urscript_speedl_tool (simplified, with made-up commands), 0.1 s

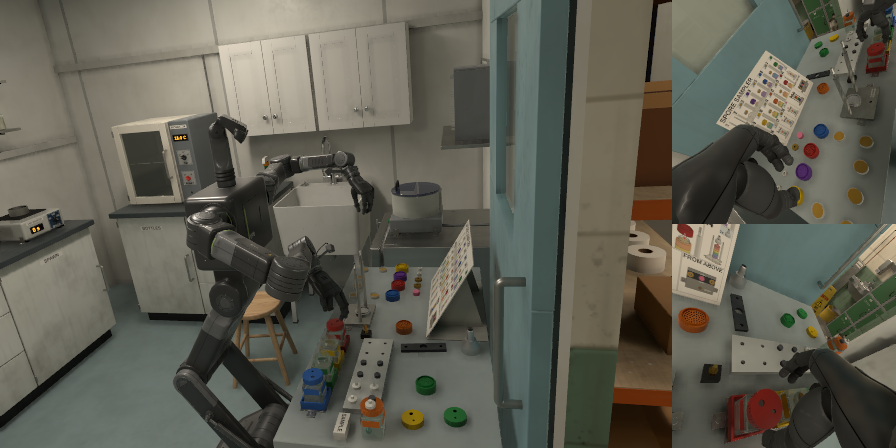R -83 735 1321, 1 100 0, 67 -1 -74, 68, tips 14 5 124, 24 88 125, 7 88 125, -10 40 61, -21 39 56. L 47 565 1829, 0 100 0, -60 0 80, 27, tips 15 -26 125, 24 -67 125, 6 -68 125, -10 -40 66, -21 -39 60. Base. Camera 867, -3 32 95, 99 10 0

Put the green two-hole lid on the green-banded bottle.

right: speedl(in_tool([0.000, 0.000, 0.000, 0.00, 0.00, 0.00]), a=5)
right: rq_move(77)
right: set_thumb([0.000, 0.000, 0.000])
right: set_index([0.000, 0.000, 0.000])
right: set_middle([0.000, -0.013, 0.003])
right: set_ring([0.000, 0.000, 0.000])
right: set_little([0.000, 0.000, 0.000])
left: speedl(in_tool([0.000, 0.000, 0.000, 0.00, 0.00, 0.00]), a=5)
left: rq_move(183)
left: set_thumb([0.000, 0.000, 0.000])
left: set_index([0.000, 0.000, 0.000])
left: set_middle([0.000, 0.000, 0.000])
left: set_ring([0.000, 0.000, 0.000])
left: set_little([0.000, 0.000, 0.000])
set_base([0.000, 0.000, 0.00])
